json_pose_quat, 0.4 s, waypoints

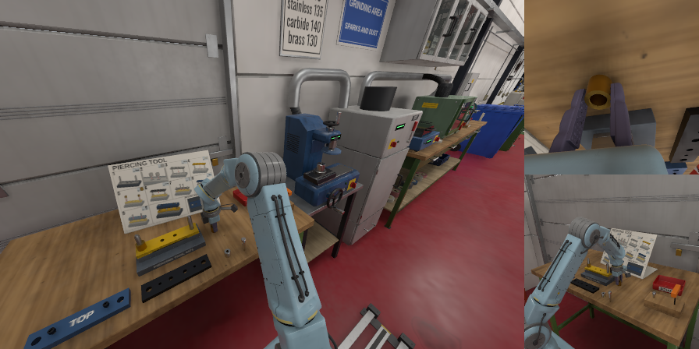R 585 -4 24, 1 0 -100, -100 1 -1, 27. Base. Camera 15 134 585, 73 -49 -48, -56 -83 0
{"arm": {"position": [0.585, -0.004, 0.024], "rotation": [0.002, -0.705, 0.709, -0.004], "gripper": 0.027}, "base": [0.000, 0.000, 0.000]}

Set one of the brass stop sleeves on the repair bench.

{"arm": {"position": [0.585, -0.004, 0.023], "rotation": [0.001, -0.704, 0.710, -0.003], "gripper": 0.042}}
